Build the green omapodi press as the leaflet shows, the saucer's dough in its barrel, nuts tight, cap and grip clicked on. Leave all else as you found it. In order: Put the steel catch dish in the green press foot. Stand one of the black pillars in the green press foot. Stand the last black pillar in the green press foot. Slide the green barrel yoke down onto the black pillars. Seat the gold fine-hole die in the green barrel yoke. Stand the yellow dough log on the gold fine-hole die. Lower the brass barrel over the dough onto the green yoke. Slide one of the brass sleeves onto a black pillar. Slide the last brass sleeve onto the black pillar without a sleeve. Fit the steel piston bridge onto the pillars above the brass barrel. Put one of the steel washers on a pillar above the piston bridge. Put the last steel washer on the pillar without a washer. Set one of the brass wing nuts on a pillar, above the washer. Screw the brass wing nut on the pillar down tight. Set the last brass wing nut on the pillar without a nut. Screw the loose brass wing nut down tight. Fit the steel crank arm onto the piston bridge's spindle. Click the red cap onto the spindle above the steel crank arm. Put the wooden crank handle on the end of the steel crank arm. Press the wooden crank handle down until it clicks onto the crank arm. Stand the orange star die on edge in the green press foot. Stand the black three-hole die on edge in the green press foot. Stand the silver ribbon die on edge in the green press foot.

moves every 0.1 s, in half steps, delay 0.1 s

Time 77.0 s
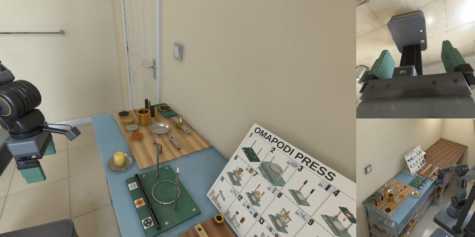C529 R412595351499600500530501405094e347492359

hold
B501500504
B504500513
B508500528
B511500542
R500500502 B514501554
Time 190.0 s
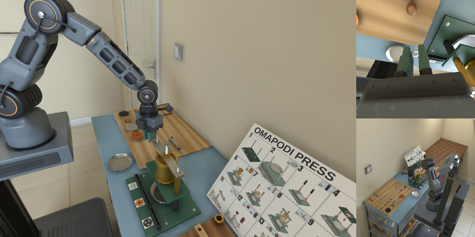C529 R476607407500600500580501441014e412504402

R538418418500520502500
R541428409498522500500
R543434407498522500500
R543434407500522500500
R543434407500522500500
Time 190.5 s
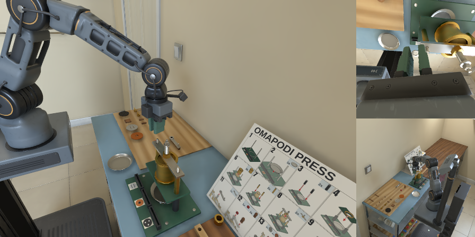C529 R486585387499600501569501427014e410502395

R543434405500520500500
R543436405498518500500
R545444405498518500500
R543478409500518498500
R538522418500516498500
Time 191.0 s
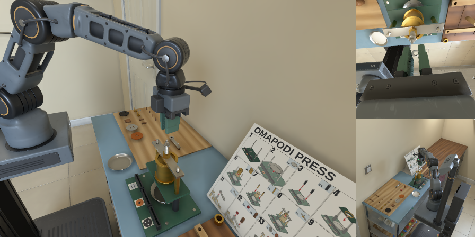C529 R498568363499600501555501416014e418510385

R527570445500510500500
R514598477
R504594498
R500570502
R500536500
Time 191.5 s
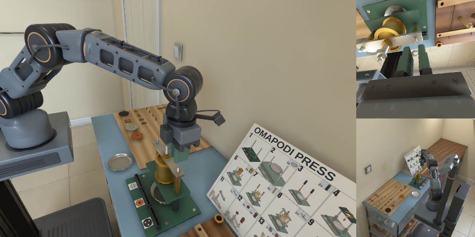C529 R504584351499600501548501412014e426521378

hold
R498500500
R498500502
hold
hold
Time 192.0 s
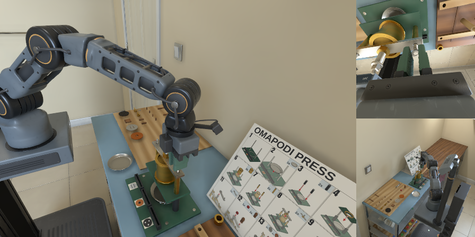C529 R504589351499600501548501412014e426521378

hold
R500502500500500498500
R502506500500500496500
R500508500502500496500
R500510500
R500512500
R500514500
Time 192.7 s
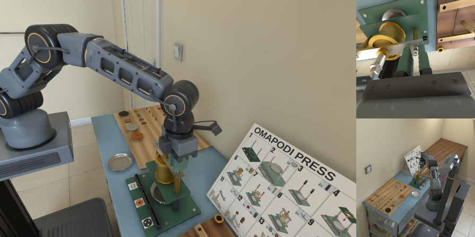C529 R504590351502600502548501412014e426521378

R500512500
R500510500
R500512500
R500512500
R500508500
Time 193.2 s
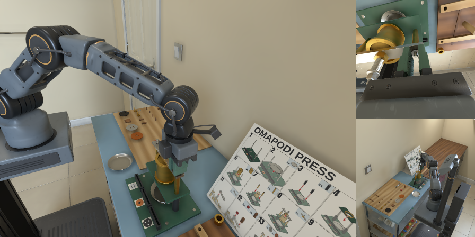C529 R504594351501600502548501412014e426522378

hold
hold
R500500500500500500510
hold
hold
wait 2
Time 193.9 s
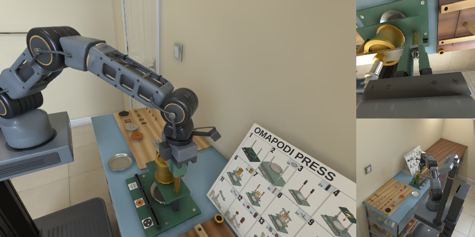C529 R504595351501600502548501412015e427522377

hold
hold
R500476500
R500442500
R497406506
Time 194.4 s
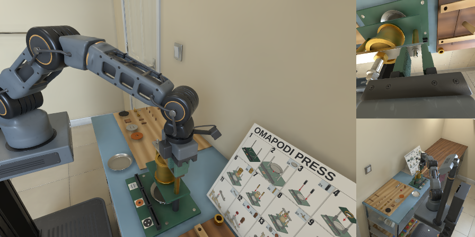C529 R504592351501600502548501412024e426522378

R494386519500500500504
R483404554500502500500
R471448591
R461496616500502500500
R460524623500502500500
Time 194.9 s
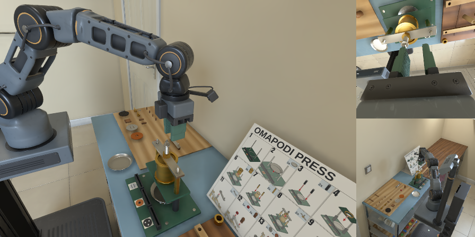C529 R499571364502600501547500412028e419511384

R460540621
R460542621
R460542623500498500500
R460542623500496500500
R460542623502494500500
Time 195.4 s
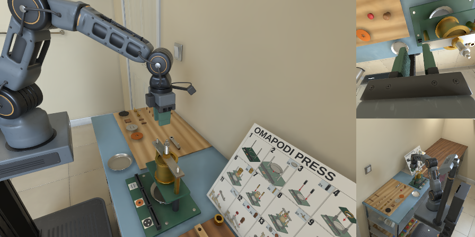C529 R488581396502600500547499412028e409502397

R460542621502494500500
R460542623502494500500
R460542623500494500500
R460542623500492500500
R460542621502492500500
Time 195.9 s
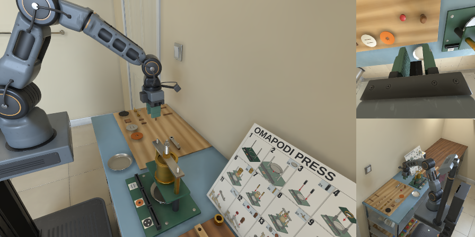C529 R477592427502600500552499414028e406500408

R462542620502492500500
R462544622502492500500
R460542625502492500500
R460542623502492500500
R460542621502494500500
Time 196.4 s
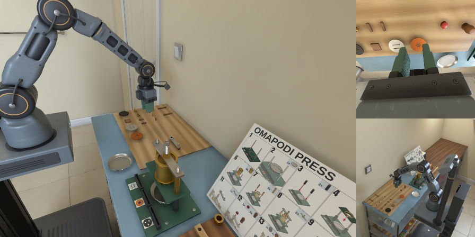C529 R467602455503600501557499418028e406503421

R462544620502496500500
R462542622502496500500
R462542622502496500500
R462542622
R462544622
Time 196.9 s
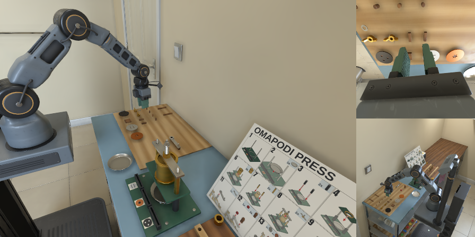C529 R455614490503600501561499421028e407513438

R460544623502500500500
R462542620
R471546593502502500500
R482554560
R493542527
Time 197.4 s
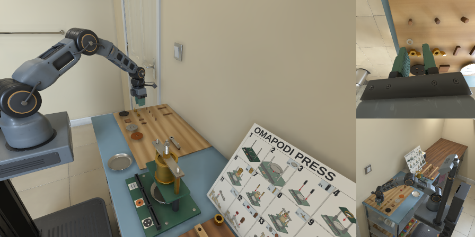C529 R445626517503600501560499420028e405529456

R501518508
R502502502
hold
hold
R502508500
R502520500
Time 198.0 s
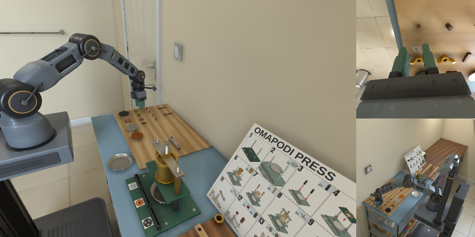C529 R445630520503600502560500420028e406534459

R502530500
R502532500502500500500
R500520500
R500510500
hold
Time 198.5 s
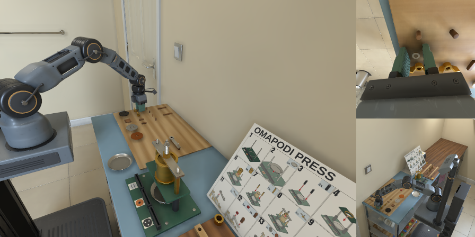C529 R445636520503600503560500420028e407538460

R500502500500500500480
hold
hold
hold
hold
hold
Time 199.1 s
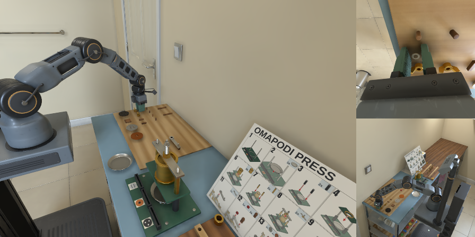C529 R445636520503600503560500420019e407538460

hold
hold
hold
hold
R503472494
R506444479500502500500
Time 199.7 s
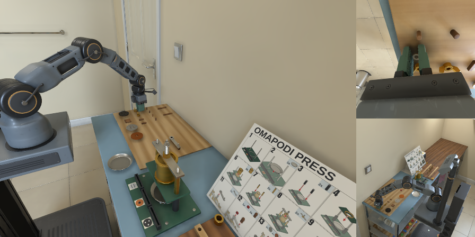C529 R445636520503600503560500420014e407538460

R518434442500504500500
R529450405498508500500
R535458386498510500500
R534460382500510500500
R535460384500512500500
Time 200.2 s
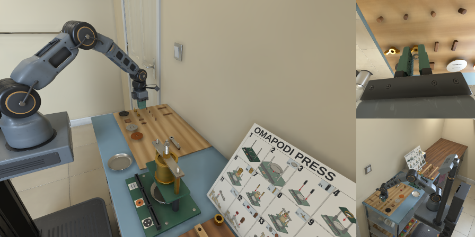C529 R452622500503600503555500417014e407522449

R536462382498514500500
R535462384498514500500
R534462382498514500500
R534462382498516500500
R536462382498518500500
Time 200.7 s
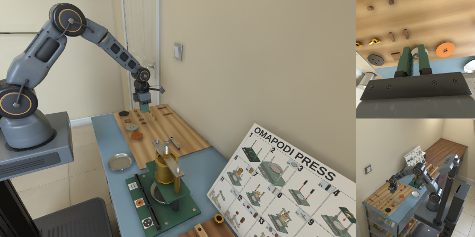C529 R461612470504600502545500411014e408509431

R536460382500518500500
R536460382500520500500
R534462382498520500500
R536462382498520500500
R536462382498520500500
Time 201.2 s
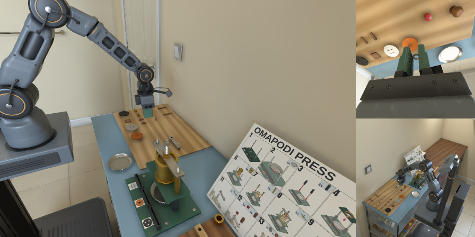C529 R470602440504600502529501404014e406502416

R536460380500520500500
R535462384500520500500
R536460382498520500500
R536462382498520500500
R536462382498518500500
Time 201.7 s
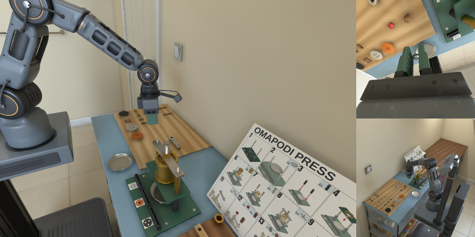C529 R479593412504600501513501401014e405499404

R536462382500518500500
R533468390500516500500
R524494417498512498500
R515522452498506498500
R508524481
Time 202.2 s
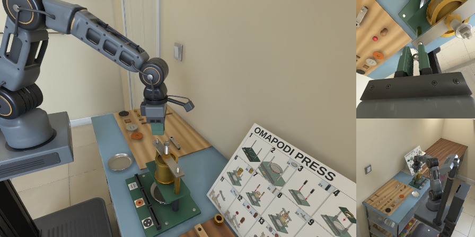C529 R487586383504600501498501400014e409502394

hold
hold
hold
hold
R502502500500500498500
R504504500500500496500
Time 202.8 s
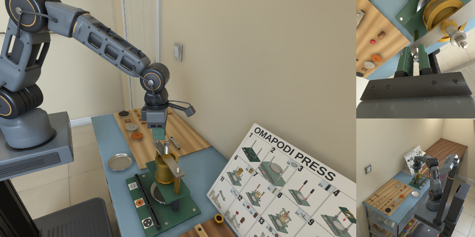C529 R488589382505600500498500400014e410503393

R502508500500500496500
R502510500
R500510500
R500512500
R500512500
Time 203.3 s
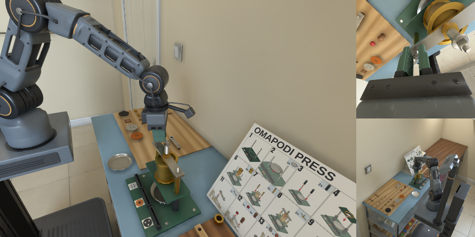C529 R489591382507600500498500400014e411503393

R500512500
R500512500
R500512500
R500510500
hold
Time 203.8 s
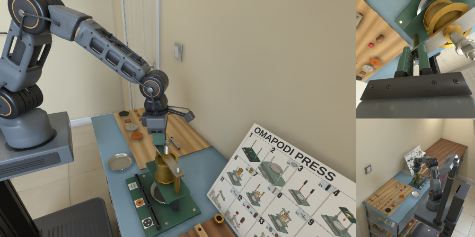C529 R489594382507600500498500400014e412504393

R500502500
hold
hold
R500500500500500500510
hold
hold
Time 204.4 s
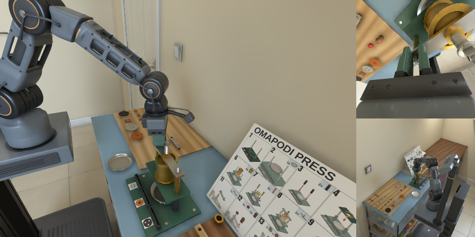C529 R489595382507600500498500400014e412504393

hold
hold
hold
R500488502
R498462504500498500500
